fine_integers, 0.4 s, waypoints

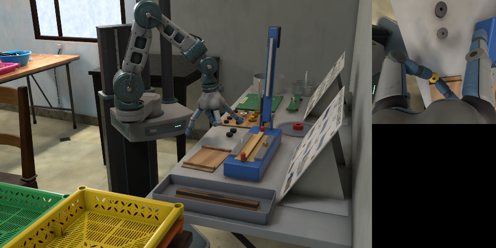R 280 207 62, 3 11 -99, 97 -23 0, 15, tips 0 -17 126, 112 0 148, 0 17 126, -111 0 148. Base. Camera 1571 -578 613, -84 43 -33, 46 89 -2
27966,20686,6163,-24019,-19044,-1417,1495,0,-1728,12648,11174,0,14837,0,1667,12626,-11081,0,14798,0,0,0

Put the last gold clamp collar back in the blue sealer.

42351,19523,8131,-24057,-19051,-1385,8,0,-1564,12535,11227,0,14841,0,1436,12441,-11029,0,14826,-29,0,3
